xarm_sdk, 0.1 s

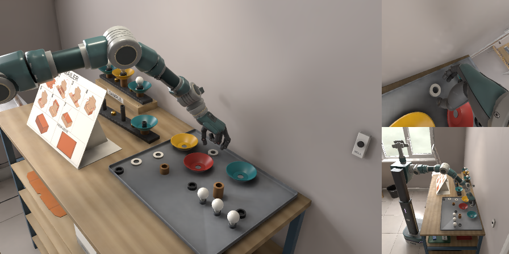R 22 -831 55, 0 1 -100, -68 -73 -1, 52, tips 15 13 124, 24 80 125, 6 80 125, -10 40 66, -21 39 60. Base. Camera -910 -245 787, 76 -39 -52, -44 -90 3
arm.set_servo_cartesian([22.4, -830.9, 55.0, -179.7, 0.2, -43.2])
arm.set_gripper_position(457)
arm.move_thumb(14.7, 13.4, 124.2)
arm.move_index(23.9, 79.9, 124.9)
arm.move_middle(6.4, 80.0, 125.1)
arm.move_ring(-9.9, 40.1, 66.0)
arm.move_little(-21.0, 39.4, 59.5)
base.move(0.0, 0.0, 0.0)

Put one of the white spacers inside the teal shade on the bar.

arm.set_servo_cartesian([25.7, -834.0, 34.1, -179.6, 0.2, -43.2])
arm.move_ring(-10.0, 40.7, 65.7)
arm.move_little(-21.1, 39.4, 59.2)
base.move(-0.1, 0.0, 0.0)
